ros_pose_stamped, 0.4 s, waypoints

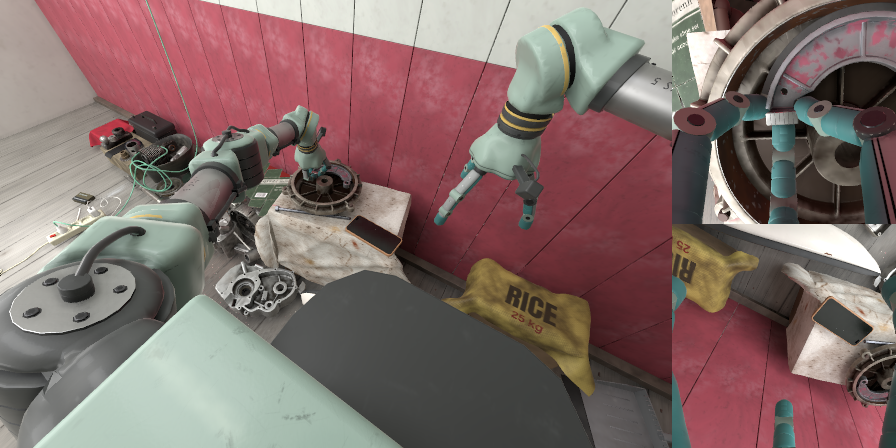R 521 29 687, 0 0 -100, 0 100 0, 142, tips 0 -82 147, 71 41 147, -71 41 147. L 656 512 433, 28 12 -95, 60 -79 8, 14, tips 0 17 146, 18 -11 147, -6 -4 145. Camera 90 45 1050, 53 36 -77, 56 -83 0
right_pose: {position: {x: 0.5211, y: 0.0288, z: 0.6868}, orientation: {x: 0.000, y: -1.000, z: 0.001, w: 0.001}}
right_gripper: {position: 0.1421}
right_thumb: {thumb_x: 0.0000, thumb_y: -0.0818, thumb_z: 0.1467}
right_index: {index_x: 0.0707, index_y: 0.0408, index_z: 0.1467}
right_middle: {middle_x: -0.0707, middle_y: 0.0408, middle_z: 0.1467}
left_pose: {position: {x: 0.6556, y: 0.5118, z: 0.4326}, orientation: {x: -0.934, y: -0.320, z: -0.156, w: 0.012}}
left_gripper: {position: 0.0141}
left_thumb: {thumb_x: 0.0000, thumb_y: 0.0175, thumb_z: 0.1457}
left_index: {index_x: 0.0175, index_y: -0.0106, index_z: 0.1465}
left_middle: {middle_x: -0.0061, middle_y: -0.0039, middle_z: 0.1451}

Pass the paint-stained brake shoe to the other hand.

right_pose: {position: {x: 0.5212, y: 0.0287, z: 0.6868}, orientation: {x: 0.000, y: -1.000, z: 0.001, w: 0.001}}
left_pose: {position: {x: 0.6555, y: 0.5113, z: 0.4834}, orientation: {x: -0.934, y: -0.321, z: -0.156, w: 0.012}}
left_gripper: {position: 0.0000}
left_thumb: {thumb_x: 0.0000, thumb_y: 0.0033, thumb_z: 0.1388}
left_index: {index_x: -0.0038, index_y: 0.0028, index_z: 0.1335}
left_middle: {middle_x: 0.0098, middle_y: 0.0042, middle_z: 0.1349}
